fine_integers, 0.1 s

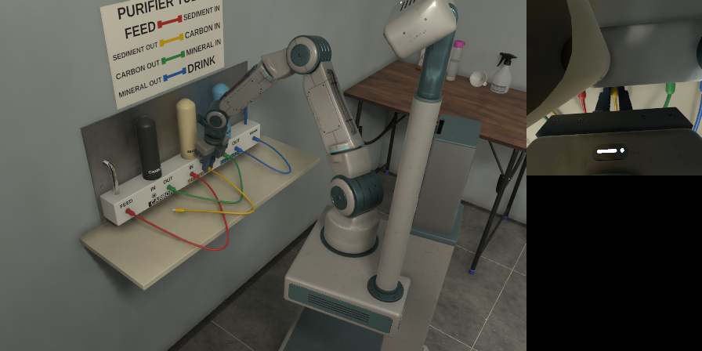R 589 -112 66, 27 -7 -96, -23 -97 0, 13. Base. Camera -137 1039 928, 34 -76 -55, -91 -42 1
58943,-11194,6606,30561,-3586,4392,1304,0,0,0

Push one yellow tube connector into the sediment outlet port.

58768,-11115,6605,30561,-3586,4390,2604,-18,0,1
